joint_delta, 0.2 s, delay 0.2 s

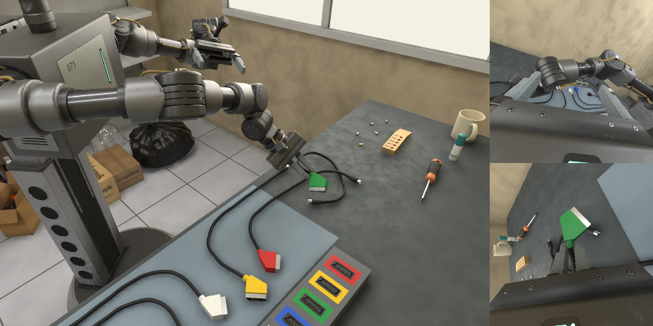R joints 93 -9 -121 62 -59 -32 40, 732 -29 83, 73 -16 -66, -60 -60 -52, 13. L joints 50 45 -30 137 -43 -13 -71, 476 83 352, 43 -90 -7, -85 -43 30, 110. Torso joints 701. Camera 668 -767 690, -13 78 -61, 99 14 -4

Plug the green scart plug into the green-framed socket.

R499538511535609402567487 L501499499500499499500500
